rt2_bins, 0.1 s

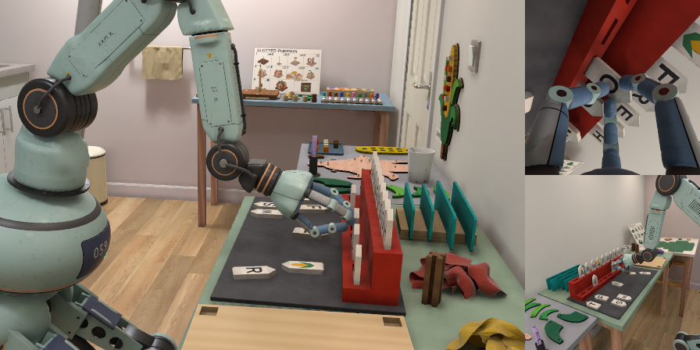R 556 -71 821, 91 -3 -42, 42 7 91, 20, tips 0 -13 144, 20 7 147, -19 7 146. Base. Camera 527 -1133 1204, -12 95 -27, 99 13 2

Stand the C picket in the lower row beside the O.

0 128 128 126 128 128 128 245 128 128 128 128 128 128 128 128 128 128 128 128
